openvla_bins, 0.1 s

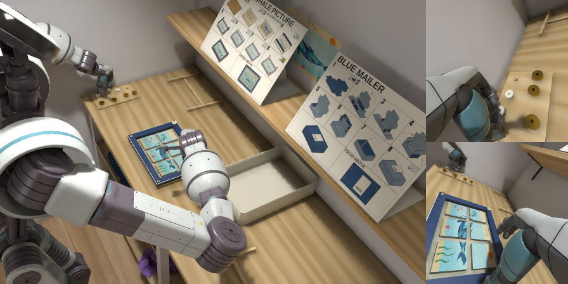R -102 48 1771, -6 61 79, 1 -79 61, 110, tips 22 -7 153, 34 123 155, 9 123 155. L -514 -255 2149, -6 73 68, -25 65 -72, 5, tips 25 -38 134, 27 -71 136, 9 -56 81. Base. Camera 1342, 5 -73 -68

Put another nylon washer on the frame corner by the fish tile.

128 128 128 128 128 128 235 128 128 128 128 128 128 128 128 128 132 133 123 128 128 128 0 128 128 128 128 128 128 128 128 128 128 128 128
